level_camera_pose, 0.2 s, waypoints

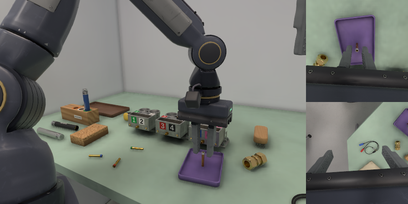R 185 6 178, 0 100 0, -27 0 96, 110. L 109 244 438, 0 100 0, -84 0 55, 22. Camera 294, -1 27 96, 100 4 0
R546501295500600500473500596110 L527561360500600500416500555022

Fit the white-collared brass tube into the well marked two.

R546502295500600500473500596110 L527561360500600500416500555000
